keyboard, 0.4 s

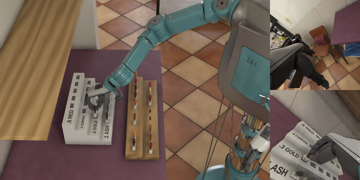R -177 1128 1131, -11 99 1, -99 -11 13, 5, tips 15 37 124, 24 56 125, 6 57 125. L 394 978 740, 0 100 0, 72 0 69, 96, tips 15 12 123, 21 -106 124, 4 -106 125. Base. Camera 1247, 0 67 74, 100 0 0

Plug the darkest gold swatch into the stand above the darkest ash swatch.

R> d2 f8 w1 x5 index 0 0 -1
